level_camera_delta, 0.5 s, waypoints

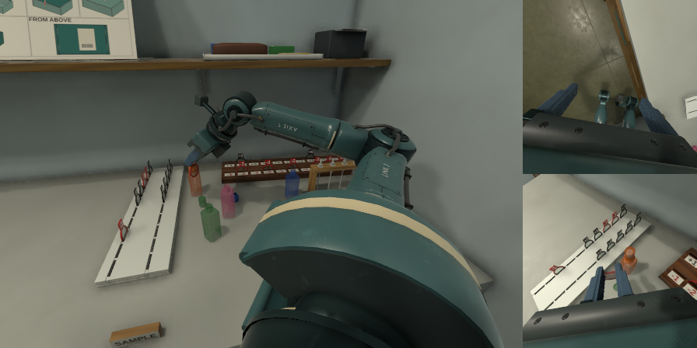R -183 256 539, -66 70 26, 37 0 93, 19. L -518 158 -53, 0 100 0, 39 0 92, 110. Base. Head -67 29. Camera 405, 0 49 87, 100 0 0

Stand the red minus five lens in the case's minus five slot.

R672508605500569500497 L500500500 B500500500
